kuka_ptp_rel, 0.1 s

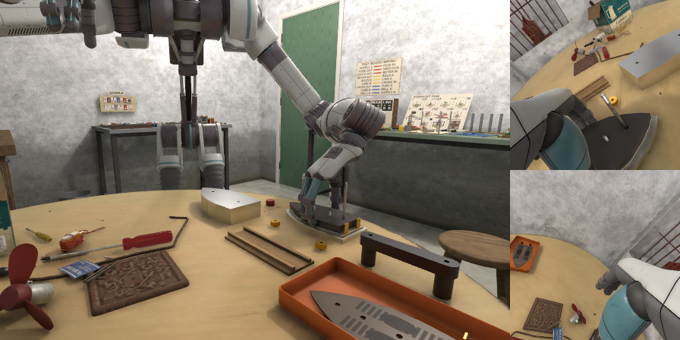R joints 82 58 -52 131 -126 93 -119, 613 -211 422, 0 0 -100, 100 0 0, 119, tips 21 -14 152, 30 130 154, 6 130 155. L joints 29 39 -15 99 68 -72 -51, 599 285 39, -1 0 -100, -42 91 0, 88, tips 22 -4 153, 30 -112 155, 5 -114 154. Torso joints 503. Base. Camera 1236 -54 291, -95 25 -21, 25 97 0

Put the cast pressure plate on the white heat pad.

R: PTP_REL {A1 0.03, A2 -0.09, A3 -0.04, A4 -0.09, A5 -0.03, A6 0.03, A7 -0.03}
L: PTP_REL {A1 -0.01, A2 -0.10, A3 -0.09, A4 -0.33, A5 0.00, A6 0.18, A7 -0.27}
L: GRIP(88.5)
L: SET_thumb({thumb_x 0.0, thumb_y 4.6, thumb_z 0.0})
L: SET_index({index_x 0.0, index_y -3.0, index_z 0.0})
L: SET_middle({middle_x 0.0, middle_y -2.0, middle_z 0.0})
